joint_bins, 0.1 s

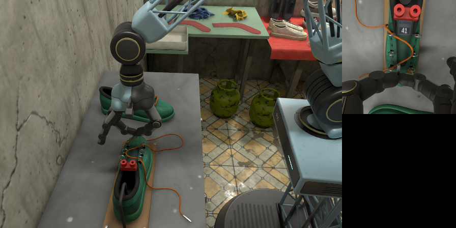R joints -5 20 8 110 4 49 6, 636 142 130, -1 10 -100, 100 6 -1, 0, tips 0 -12 158, 30 97 175, 0 8 160, -30 97 175. Torso joints 524. Camera 481 700 701, 7 -75 -65, -99 -10 1

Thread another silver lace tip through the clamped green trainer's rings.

126 122 127 140 125 108 131 0 128 128 128 128 127 128 128 128 128 128 127 128 128
